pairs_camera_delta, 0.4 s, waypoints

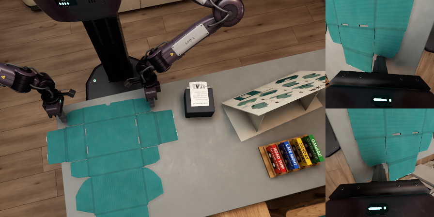R -435 47 1101, 8 68 73, 16 71 -69, 0. L -48 -20 1124, 8 69 72, -17 -70 69, 0. Base. Camera 1075, 0 -32 -95

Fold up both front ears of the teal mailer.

R: position x=+11 y=+14 z=-13 rotation rx=+0.2 ry=+1.8 rz=+2.0 | L: position x=-2 y=+36 z=-21 rotation rx=+0.0 ry=-0.3 rz=+3.5 grip=+1 | base forward=+0 left=+0 turn_left=+0.0
